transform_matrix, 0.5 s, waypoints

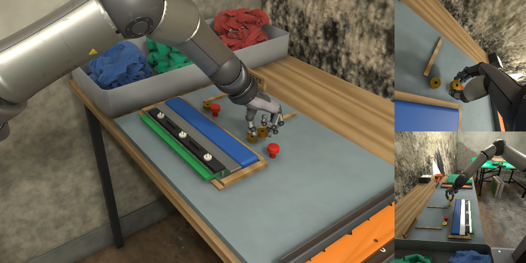R 607 -212 68, 0 0 -100, 92 -40 0, 19, tips 13 22 104, 20 55 105, 5 54 106, -9 35 48. Base. Camera 85 -756 582, 44 69 -57, 83 -55 -3
matrix: 0.401 0.916 -0.002 0.607 0.916 -0.401 -0.002 -0.212 -0.002 -0.001 -1.000 0.068; gripper: 0.019; thumb: 0.013 0.022 0.104; index: 0.020 0.055 0.105; middle: 0.005 0.054 0.106; ring: -0.009 0.035 0.048
base: 0.000 0.000 0.000

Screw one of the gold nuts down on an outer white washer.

matrix: -0.161 0.987 0.002 0.510 0.987 0.161 -0.004 -0.197 -0.004 0.001 -1.000 0.081; gripper: 0.005; thumb: 0.014 0.034 0.101; index: 0.019 0.050 0.103; middle: 0.005 0.049 0.103; ring: -0.009 0.036 0.047
